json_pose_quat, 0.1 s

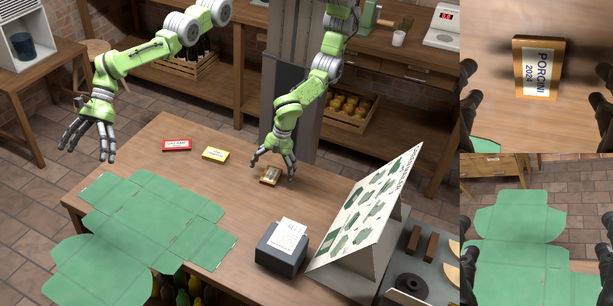R 850 -171 288, 73 17 -66, 14 -98 -10, 126, tips 18 -74 147, 18 74 147, -18 74 147, -18 -74 147. L 397 181 45, 12 -8 -99, -16 98 -10, 119, tips 18 67 147, 18 -67 147, -18 -68 147, -18 68 147. Base. Camera 1350 646 1071, -61 -41 -67, -55 83 -1
{"right": {"position": [0.850, -0.171, 0.288], "rotation": [0.076, -0.911, -0.043, -0.404], "gripper": 0.126, "thumb": [0.018, -0.074, 0.147], "index": [0.018, 0.074, 0.147], "middle": [-0.018, 0.074, 0.147], "ring": [-0.018, -0.074, 0.147]}, "left": {"position": [0.397, 0.181, 0.045], "rotation": [0.057, -0.083, 0.994, -0.046], "gripper": 0.119, "thumb": [0.018, 0.067, 0.147], "index": [0.018, -0.067, 0.147], "middle": [-0.018, -0.068, 0.147], "ring": [-0.018, 0.068, 0.147]}, "base": [0.000, 0.000, 0.000]}

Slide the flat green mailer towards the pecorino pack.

{"right": {"position": [0.849, -0.171, 0.288], "rotation": [0.076, -0.910, -0.044, -0.404]}, "left": {"position": [0.425, 0.176, 0.090], "rotation": [0.083, -0.076, 0.992, -0.052], "gripper": 0.101, "thumb": [0.018, 0.058, 0.147], "index": [0.018, -0.056, 0.147], "middle": [-0.018, -0.057, 0.147], "ring": [-0.018, 0.057, 0.147]}, "base": [0.000, 0.000, -0.001]}
